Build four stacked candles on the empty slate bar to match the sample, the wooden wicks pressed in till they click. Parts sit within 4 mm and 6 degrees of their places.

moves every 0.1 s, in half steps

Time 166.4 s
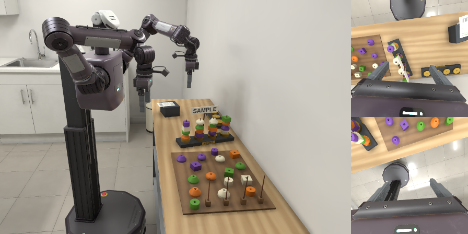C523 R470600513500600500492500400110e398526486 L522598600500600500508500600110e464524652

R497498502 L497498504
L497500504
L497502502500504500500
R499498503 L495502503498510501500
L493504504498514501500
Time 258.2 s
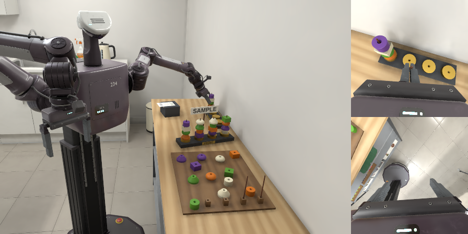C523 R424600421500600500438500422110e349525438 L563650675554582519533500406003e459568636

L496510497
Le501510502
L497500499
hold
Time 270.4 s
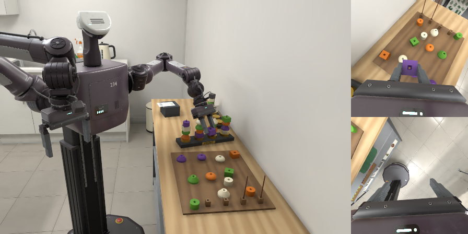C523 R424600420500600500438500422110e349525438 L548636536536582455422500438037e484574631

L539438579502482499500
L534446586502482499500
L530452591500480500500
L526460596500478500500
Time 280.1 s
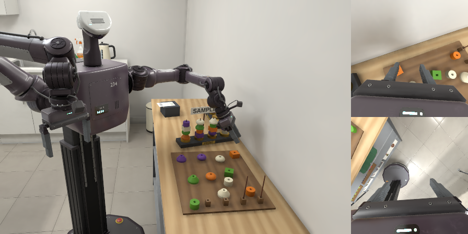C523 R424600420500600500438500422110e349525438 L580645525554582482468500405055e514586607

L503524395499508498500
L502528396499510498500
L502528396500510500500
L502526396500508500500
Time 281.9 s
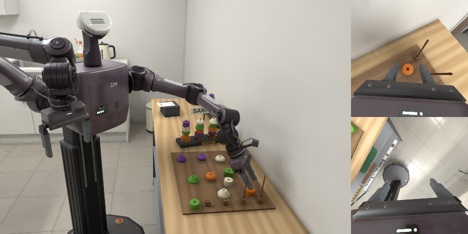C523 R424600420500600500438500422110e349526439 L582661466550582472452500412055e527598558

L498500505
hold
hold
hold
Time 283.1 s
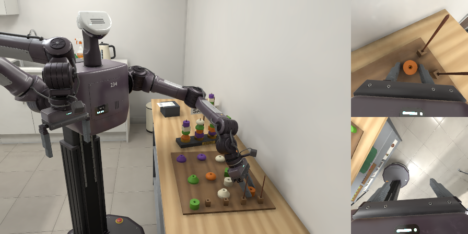C523 R424600420500600500438500422110e349526439 L583672467550582472452500412050e526602558

hold
L498498501
L498498501500500500460
L498498501500500500460
L498498501500500500460
hold
L499498503
L499498503500500500460
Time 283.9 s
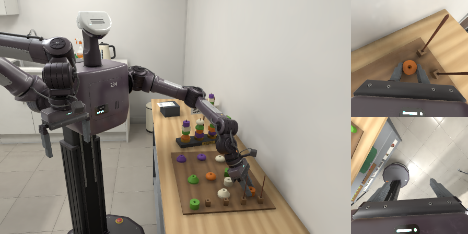C523 R424600420500600500438500422110e349526439 L583672467550582472452500412036e526602558

L499498503500500500490
L498498501500500500490
L498496501500500500490
L499484503
L500470512
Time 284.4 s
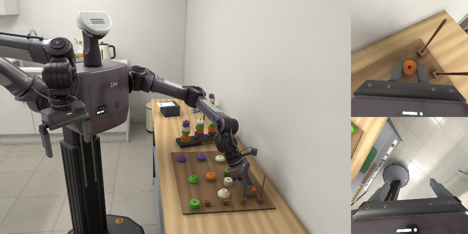C523 R424600420500600500438500422110e349526439 L583670467550582472452500412036e526602558

L501456538499496498500
L501448568500492500500
L504448589500490500500
L505454600500488500500e498472574
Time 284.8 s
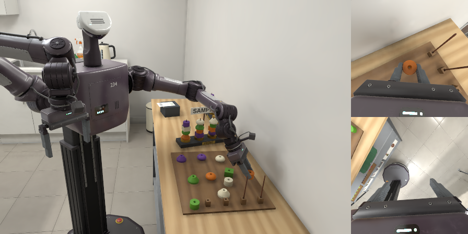C523 R424600420500600500438500422110e349526439 L584660482552582475457500409036e527598570

L506458605500488500500
L506460605501488502500
L504464605501488502500
L504466605500488500500
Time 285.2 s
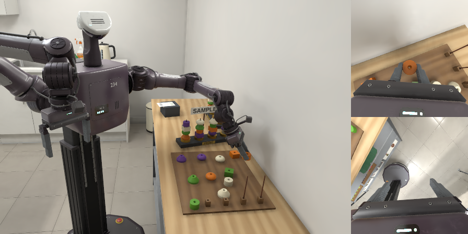C523 R424600420500600500438500422110e349526439 L585651505554582480466500406036e524592588

L504466605500488500500
L504466605501488502500
L506466605501488502500
L506466605502488499500
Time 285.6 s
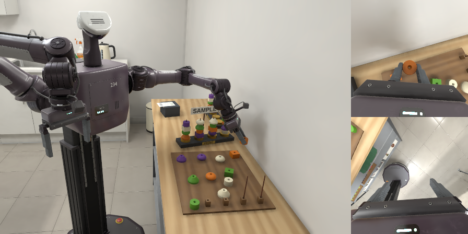C523 R424600421500600500438500422110e349526439 L587644529555582485475500403036e516587604

L504466605502488499500
L504466605500488500500
L503466604500488500500
L503464604500488500500
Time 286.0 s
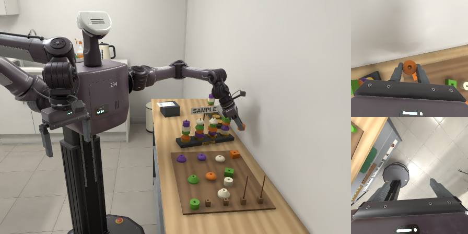C523 R424600421500600500438500422110e349526439 L588637552557582491484500401036e506582617

L503464604500488500500
L503466604500488500500
L503468604500488500500
L499468606500488500500
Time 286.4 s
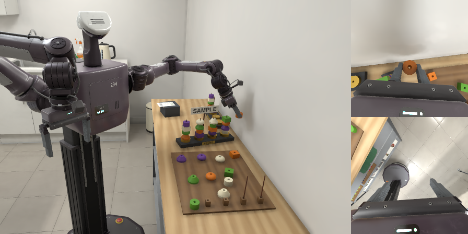C523 R424600421500600500438500422110e349526438 L589630575557582496493500400036e495577625

L496472608500486500500e453490526
L490476606502486499500e454494524
L486480606502488499500e451492523
L483484606500488500500e450492521
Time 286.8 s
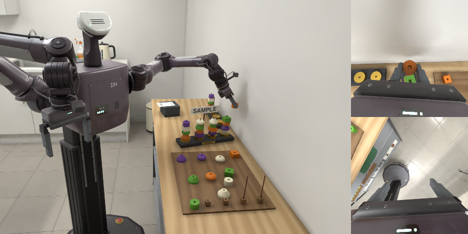C523 R424600421500600500438500422110e349526439 L588625599558582501502500400036e484575631

L478488608500486500500e452490517
L473492607500486500500e451492516
L470498606500488500500e450494514
L466500604500488500500e451494511
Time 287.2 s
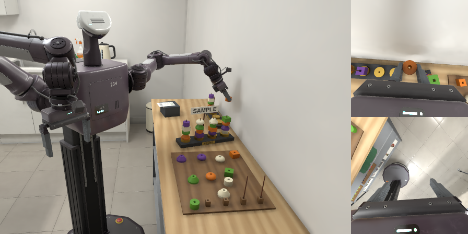C523 R424600421500600500438500422110e349525438 L582625623557582507512500401036e473573635

L461506602502488499500e450494509
L458508601502488499500e452498508
L455512600500488500500e456502506
L454514599500488500500
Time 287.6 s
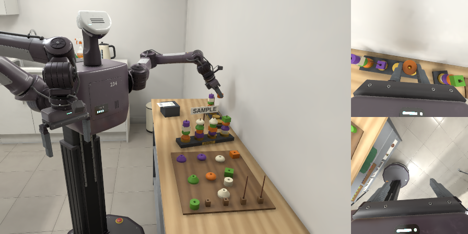C523 R424600421500600500438500422110e349525438 L574627645556582512521500402036e462573637

L452514598500488500500
L453512597500488500500
L456512593500488500500
L460512584500488500500e482506501
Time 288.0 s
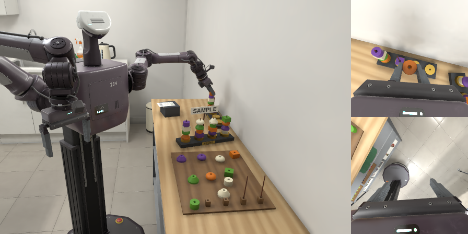C523 R424600421500600500438500422110e349525438 L564631667555582517530500405036e455572637

L471506559502492499500
L482502533502496499500
L490500515
L494500506500498500500
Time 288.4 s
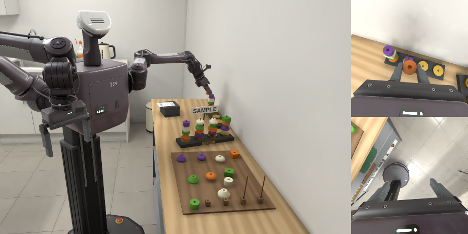C523 R424600421500600500438500422110e349525438 L561632674554582519533500406036e453573637

L495498503
L497498502
hold
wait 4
L496496497
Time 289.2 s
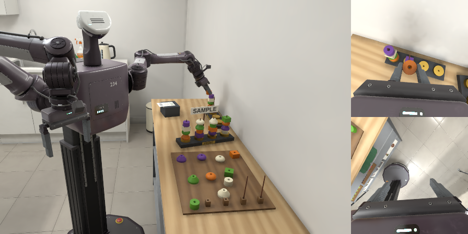C523 R424600421500600500438500422110e349525438 L561632674554582519533500406036e453573637

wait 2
L497498499
hold
L500498500
L512500505
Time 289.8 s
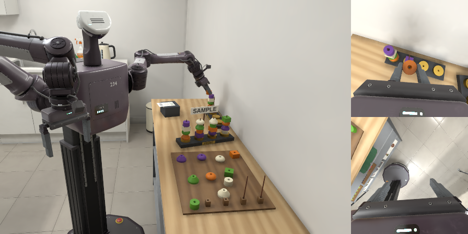C523 R424600421500600500438500422110e349525438 L561632674554582519533500406036e453572637

L528504509
L543508515
L546512518
L532516512
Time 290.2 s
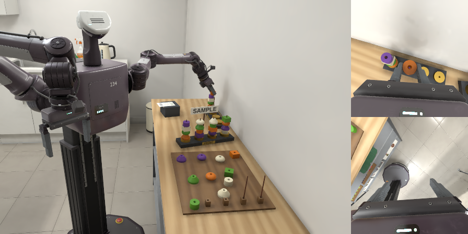C523 R424600421500600500438500422110e349525438 L570634677554582519533500406036e463573637

L515518506
L501524502
L497534499
L497552499e505526502
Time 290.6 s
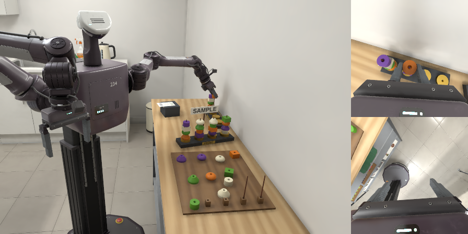C523 R424600421500600500438500422110e349525438 L572640678554582519533500406036e466574636

L497568499
L497570499
L497562499
L497542499
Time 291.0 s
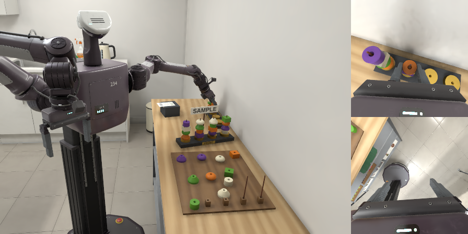C523 R424600421500600500438500422110e349525438 L572655678554582519533500406036e467580637

L497524499
hold
L497502499
L497502499
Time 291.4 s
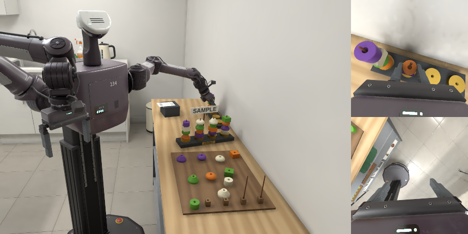C523 R424600420500600500438500422110e349525438 L572658678554582519533500406036e468581636

hold
L497502499500500500526
hold
hold
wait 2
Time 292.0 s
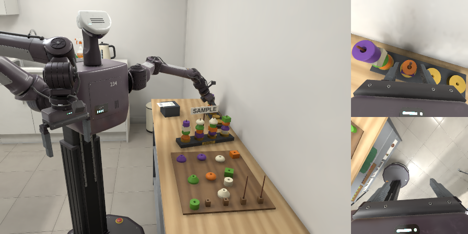C523 R424600421500600500438500422110e349525438 L572659678554582519533500406061e468581636

hold
L495492498
L492478498
L488458495
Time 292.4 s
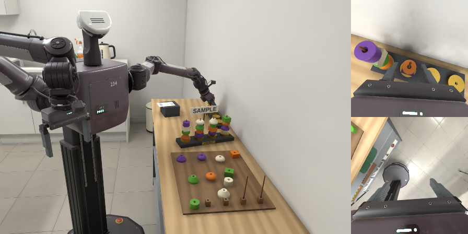C523 R424600421500600500438500422110e349525438 L572657677554582519533500406062e467580637

L481432486498504501500e468484504
L473410472498506501500
L468406456500510500500
L469412440500514500500
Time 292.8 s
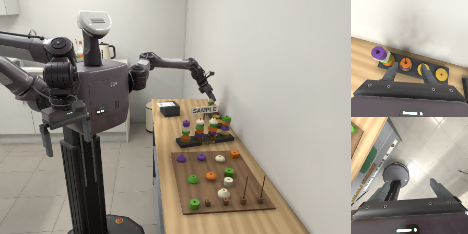C523 R424600421500600500438500422110e349525438 L567640672555582517529500404062e458575637

L470424425500518500500
L472436413500520500500e457484497
L473450403498524501500e460496497
L474460396498526501500
